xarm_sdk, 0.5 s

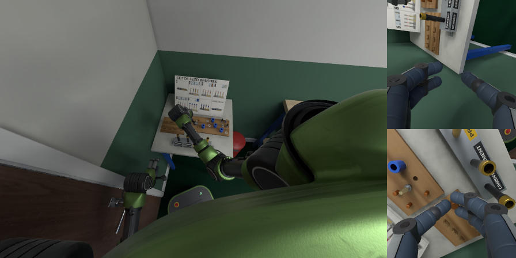R 547 -168 152, 1 -1 -100, -49 87 -1, 1, tips 0 -9 146, 12 7 146, -12 11 147. L 350 93 193, 67 -33 -66, -60 29 -75, 26, tips 0 22 145, 12 -21 147, -12 -21 147. Base. Head -22 60. Camera 94 -25 924, 46 -19 -86, -38 -92 0
right.set_servo_cartesian([547.5, -168.1, 152.5, -179.4, 0.3, -150.6])
right.set_gripper_position(8)
right.move_thumb(0.0, -9.1, 145.5)
right.move_index(11.5, 7.0, 146.1)
right.move_middle(-11.5, 11.5, 146.7)
left.set_servo_cartesian([349.7, 92.9, 193.5, -131.6, -0.1, -115.9])
left.set_gripper_position(173)
left.move_thumb(0.0, 22.0, 145.2)
left.move_index(11.5, -20.8, 146.6)
left.move_middle(-11.5, -20.8, 146.6)
base.move(0.0, 0.0, 0.0)
head.move(-22.5, 59.8)

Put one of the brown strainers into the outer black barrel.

right.set_servo_cartesian([520.0, -88.3, 179.6, -180.1, 0.0, -147.5])
right.set_gripper_position(0)
right.move_thumb(0.0, -6.9, 144.8)
right.move_index(11.5, 6.3, 145.9)
right.move_middle(-11.5, 8.1, 145.7)
left.set_servo_cartesian([349.8, 93.0, 193.4, -131.6, -0.1, -115.9])
left.set_gripper_position(175)
left.move_thumb(0.0, 22.3, 145.3)
left.move_index(11.5, -20.8, 147.0)
left.move_middle(-11.5, -20.8, 147.0)
base.move(0.1, 0.0, 0.0)
head.move(-22.3, 59.7)
